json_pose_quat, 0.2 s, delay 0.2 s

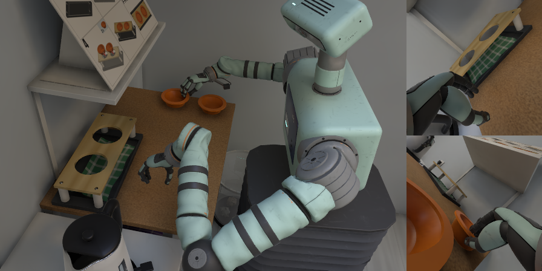R 412 -470 851, 51 29 -81, 70 40 59, 0, tips 13 32 104, 18 44 105, 4 44 106. L 443 65 923, 0 0 -100, -99 12 0, 40, tips 12 -13 105, 18 -66 106, 3 -66 106. Base. Camera 331 772 1692, 0 -77 -64, -100 -6 7
{"right": {"position": [0.412, -0.470, 0.851], "rotation": [0.155, 0.475, 0.824, 0.268], "gripper": 0.000, "thumb": [0.013, 0.032, 0.104], "index": [0.018, 0.044, 0.105], "middle": [0.004, 0.044, 0.106]}, "left": {"position": [0.443, 0.065, 0.923], "rotation": [0.001, 0.665, -0.747, 0.000], "gripper": 0.040, "thumb": [0.012, -0.013, 0.105], "index": [0.018, -0.066, 0.106], "middle": [0.003, -0.066, 0.106]}, "base": [0.000, 0.000, 0.000]}

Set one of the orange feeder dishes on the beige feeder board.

{"right": {"position": [0.415, -0.463, 0.875], "rotation": [0.153, 0.472, 0.826, 0.269], "thumb": [0.015, 0.050, 0.096], "index": [0.017, 0.032, 0.099], "middle": [0.004, 0.035, 0.101]}, "left": {"gripper": 0.041, "thumb": [0.013, -0.012, 0.105]}}
